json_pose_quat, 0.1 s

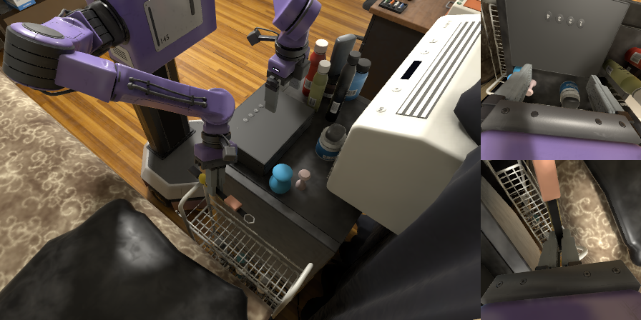R 519 -284 856, 31 -46 -83, -36 -87 34, 10. L 530 -29 999, 0 0 -100, 0 100 0, 94. Camera 792 -515 1525, -35 42 -84, 77 64 0
{"right": {"position": [0.519, -0.284, 0.856], "rotation": [0.211, 0.946, -0.146, 0.196], "gripper": 0.010}, "left": {"position": [0.530, -0.029, 0.999], "rotation": [0.001, 0.000, 1.000, 0.000], "gripper": 0.094}}

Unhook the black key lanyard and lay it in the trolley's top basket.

{"right": {"position": [0.578, -0.271, 0.834], "rotation": [0.148, 0.976, -0.113, 0.115], "gripper": 0.000}}
